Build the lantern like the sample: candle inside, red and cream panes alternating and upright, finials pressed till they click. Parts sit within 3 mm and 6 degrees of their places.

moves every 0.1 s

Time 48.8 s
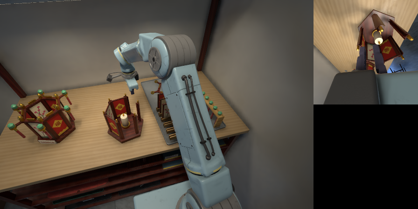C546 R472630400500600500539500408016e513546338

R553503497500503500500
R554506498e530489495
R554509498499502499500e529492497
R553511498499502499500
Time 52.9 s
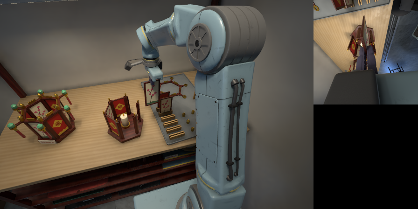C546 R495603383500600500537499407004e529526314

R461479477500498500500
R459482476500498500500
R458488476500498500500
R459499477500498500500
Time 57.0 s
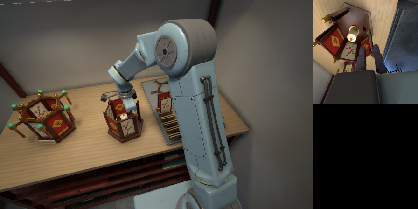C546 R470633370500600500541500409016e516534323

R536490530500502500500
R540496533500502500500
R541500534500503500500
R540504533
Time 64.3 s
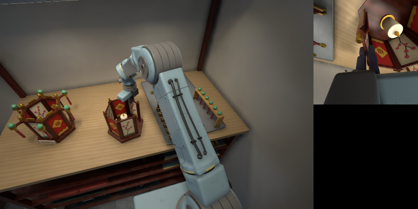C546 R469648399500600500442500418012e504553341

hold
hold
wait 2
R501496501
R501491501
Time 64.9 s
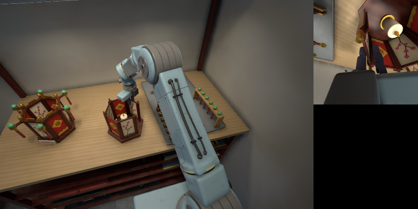C546 R469647399500600500442500418016e504553341

R501481501
R502474501500499500500
R508473504500493500500
R515478507500487500500
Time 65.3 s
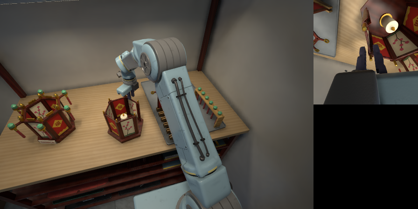C546 R471637400500600500446500416016e507549338

R522483510500485500500
R527487512500483500500
R530493513500482500500e523498507
R531497514500483500500e523500508
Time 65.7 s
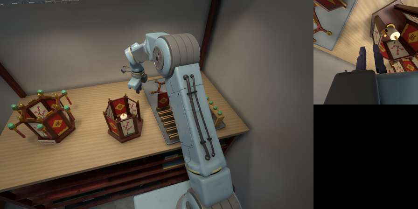C546 R482632405500600500469500405016e515547340

R531499514500483500500e521501508
R530501513500483500500
R531504513500482500500
R531507514500482500500
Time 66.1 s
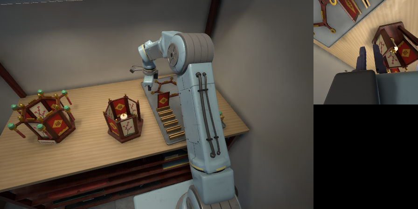C546 R494632410500600500492500400016e524547343

R529510513500483500500
R528512512500483500500
R526515512500483500500
R522518510500485500500
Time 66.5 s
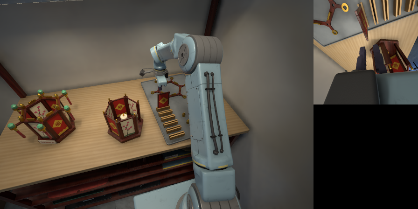C546 R508638416500600500522500402016e532551348

R516520507500490499500
R510519504500495499500
R504512502500498500500
hold
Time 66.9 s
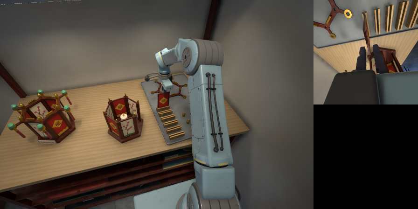C546 R513645418500600499532499405016e535555351

hold
hold
R500504500
R499508499
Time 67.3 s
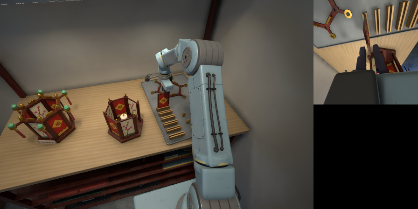C546 R513646419500600500532500405016e535555351

R499514499
R500516500500500500497e503508506
R501513499
R501507498
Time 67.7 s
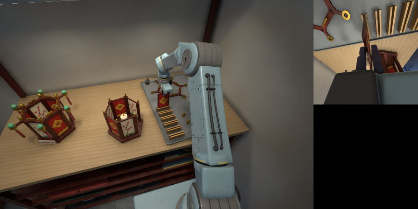C546 R513651418500600499532499405013e535558353

R500501498
R500500499
hold
R500500500500500500487
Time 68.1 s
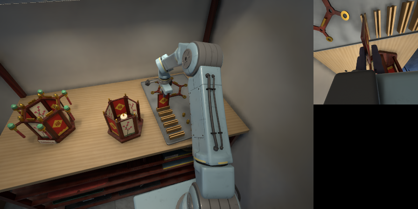C546 R513652418500600499532499405013e535558353

hold
hold
hold
hold
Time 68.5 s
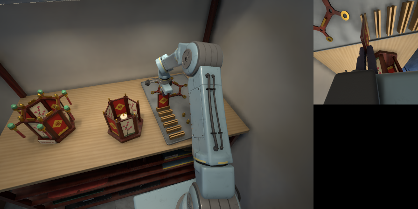C546 R513652418500600499532499405004e535558353

hold
hold
hold
R500485500
R500470500
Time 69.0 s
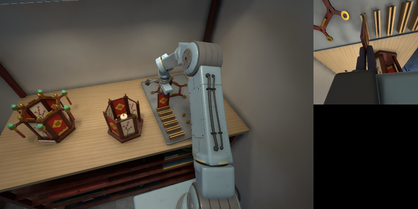C546 R513650417500600499532499405004e535556352

R499463499501498500500
R498465498500496500500
R494465494500491500500
R490467489500486500500
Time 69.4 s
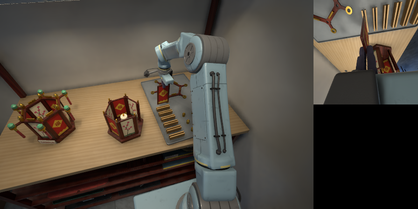C546 R511634416500600500539500408004e535549346

R486467486500483500500
R484469484500482500500
R483470482500482500500
R482471481500482500500e500486485
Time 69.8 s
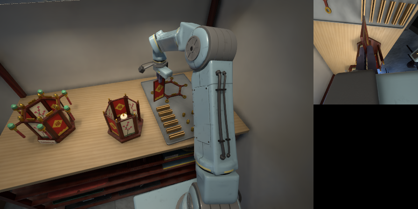C546 R506621410500600500559500419004e534542339

R481472481499482500500
R480473481499482500500
R479474479500482500500
R478475478500482500500
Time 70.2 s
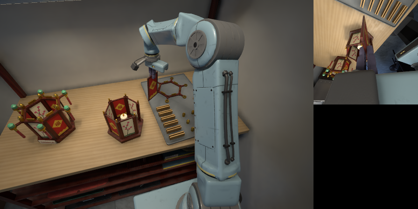C546 R497609402500600500579500439004e533536332

R478476478500482500500
R477479477500482500500
R476482475500483500500
R475486475500482500500
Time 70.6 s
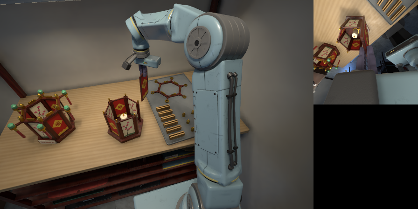C546 R486598390500600500594500466004e531532325

R475497476500482500500
R478508478500484500500
R485517485499489500500
R493521493499494500500
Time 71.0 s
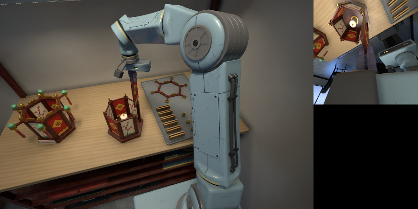C546 R477601381500600500599499488004e528531322

R498515498500497500500
hold
hold
hold
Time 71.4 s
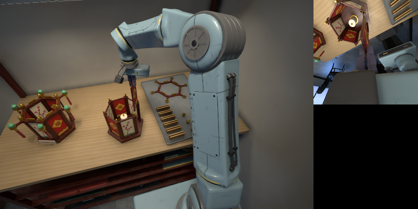C546 R476604381500600500600500491004e528531323

hold
hold
R500508501e503503505
R500516501
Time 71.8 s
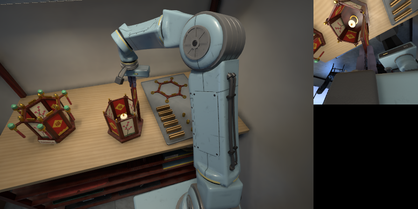C546 R476607381501600500600499491004e528531324

R501520501
R500523499
R500532500
R500541501
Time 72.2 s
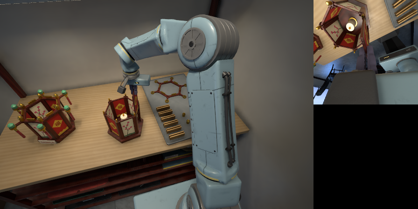C546 R476619381500600500600499491004e528534327

R500548500
R500551500
R500550500
R500544500e495518520
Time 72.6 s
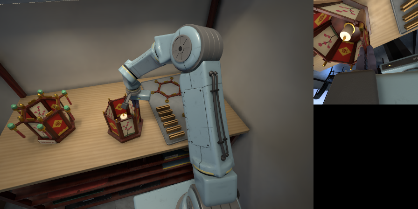C546 R476641381501600499600499491004e525541336

R500531500
R500518500
R500508500
hold
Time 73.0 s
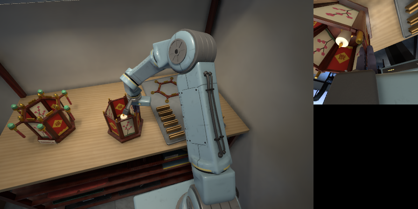C546 R476648381500600500600500491004e524545341

hold
R500501500500500500510
hold
hold
hold
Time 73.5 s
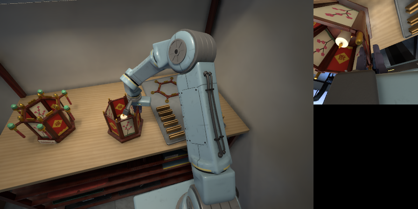C546 R476648381500600500600500491016e524545340

hold
hold
R499496501
R499490501
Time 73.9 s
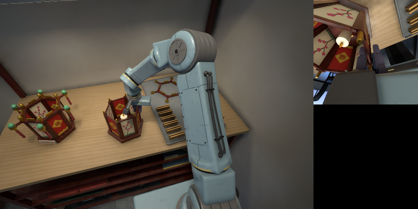C546 R476647381500600500600500491016e524545340

R499478500
R501469501500501500500
R507472509500504500500
R515481519500508500500
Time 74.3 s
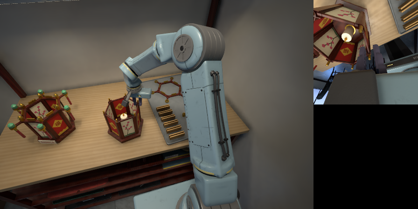C546 R478636384500600500599500487016e526541336

R524493530500512500500
R529502536500515500500
R532509540500517500500
R532512539500517500500e513518521
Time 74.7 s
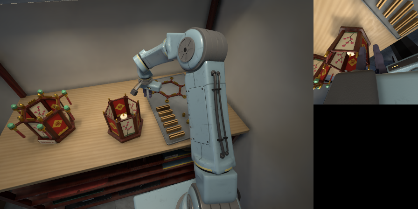C546 R491637399500600500593499464016e530544341

R531514538500517500500
R531516538500517500500
R529517537500517500500
R530518537501516500500
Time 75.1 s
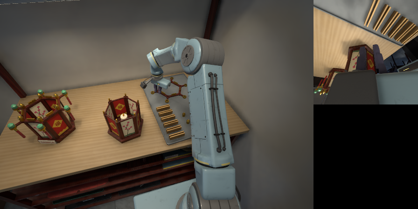C546 R504644416500600499581499441016e534554350

R530520537501516500500
R530521537500517500500
R528522536500517500500
R528524535501517500500
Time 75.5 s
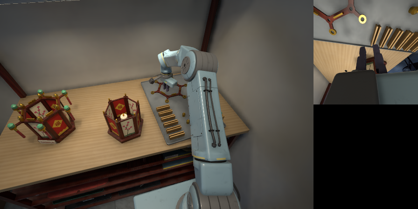C546 R515652430500600499566499425016e537568360

R528526534501517500500
R527527533500517500500
R526531532500517500500
R523533528501515500500
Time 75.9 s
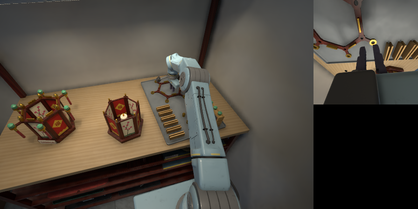C546 R529666446500600499541499409016e538588369

R517533521501512500500
R511530514500508500500
R504518506
R501506502
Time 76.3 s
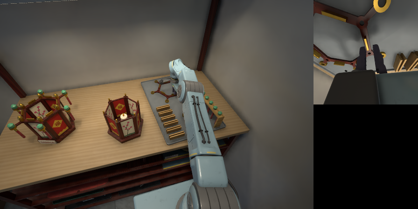C546 R533676451500600499532499405016e538607373

hold
R500500500
hold
hold
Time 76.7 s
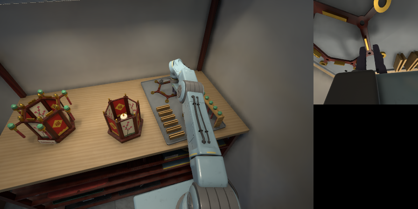C546 R533676452500600499532500405016e538607373

R500504500
R500509501
R500513501
R500513500501500500497
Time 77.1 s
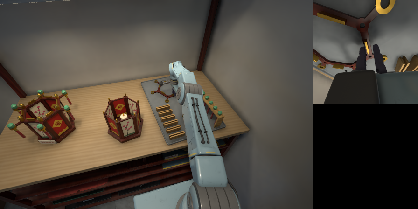C546 R533681452500600500532500405016e538610373

R501509499
R501505499
hold
hold
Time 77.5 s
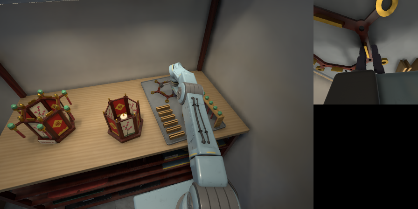C546 R533683452500600500533500405013e538610373

R500500500500500500487
hold
hold
hold
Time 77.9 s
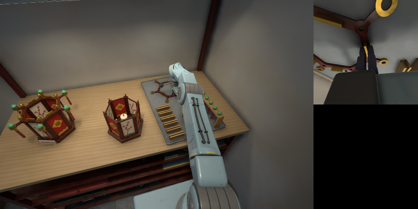C546 R533683452500600500532500405004e538610373

hold
hold
R500500500
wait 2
R499484499
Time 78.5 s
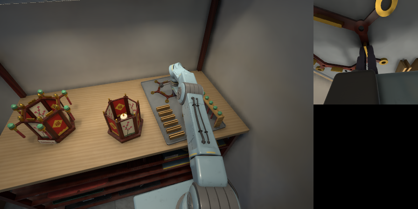C546 R533682451500600500533500405004e538610373

R498467498
R495454493500500500500e504459494
R490451488500499500500
R485451481
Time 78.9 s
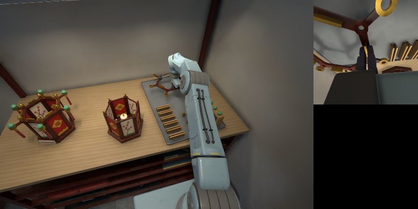C546 R530665448500600500533500406004e539593370

R480456475500499500500
R476461471499498500500
R474465467
R471468464500499500500
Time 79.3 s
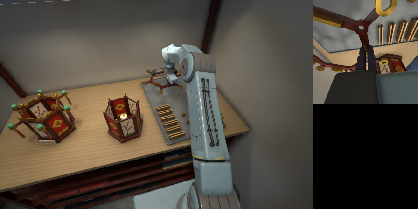C546 R519646434500600500535500406004e537570361

R470473463500498500500
R469477462
R469479460500499500500
R467480459500499500500
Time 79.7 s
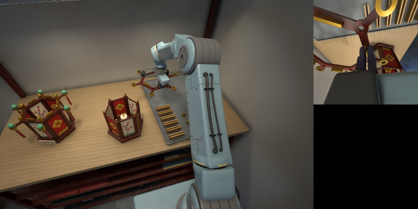C546 R506636417501600500537500407004e531553349

R467483459500498500500e491473474
R467486458
R467488457
R466491458500499500500
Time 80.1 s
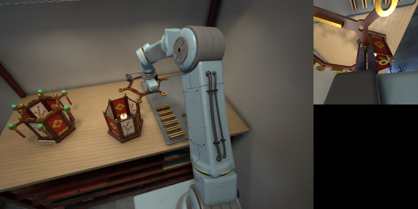C546 R491630398501600500538500408004e526541337

R466493458500498501500
R467495457
R466497457500498500500
R466502457
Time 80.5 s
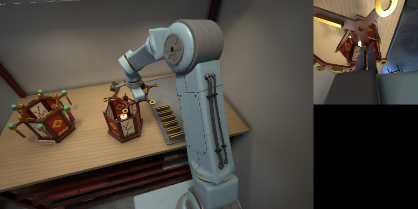C546 R476629379501600500541500409004e520535327

R467506459499499500500
R473513466e488499494
R481517476500499500500
R491512488
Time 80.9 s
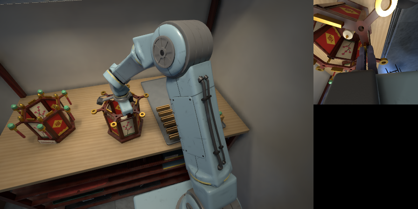C546 R466635365501600500542499409004e514534323

R497504496
hold
hold
R500501500
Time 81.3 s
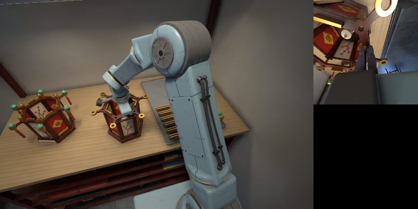C546 R466635365501600500542499409004e513534323

R500503500
R500505500
R500506500
R500504500
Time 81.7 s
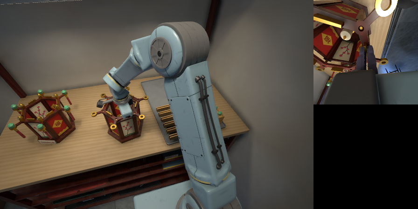C546 R466638365501600499542499409004e513535324

hold
hold
R500505501
R500510501
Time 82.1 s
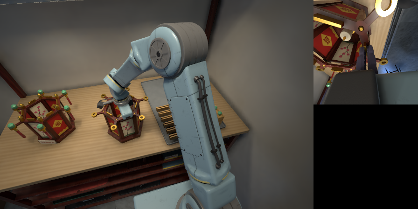C546 R466639365501600499542499409004e512536325

R500509500
R500505500
R500503500
hold
R500501500500500500500
hold
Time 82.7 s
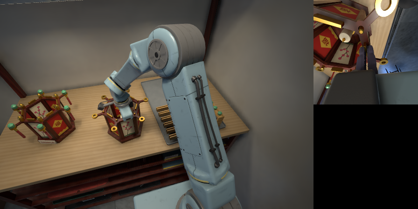C546 R466641366500600500542500409004e511537326

R500501500500500500510
hold
hold
hold
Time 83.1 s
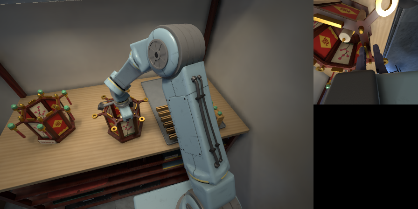C546 R465641366500600500542500409016e511537326

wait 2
R500497501
R499491501
R500478501
R503468501500500500512
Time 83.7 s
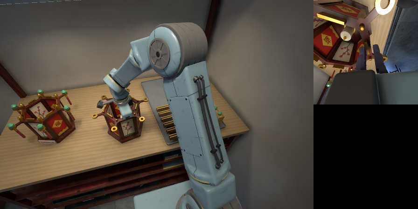C546 R466637366501600500542500409016e513535324

R516474503
R531488505
R544501507
R551510507
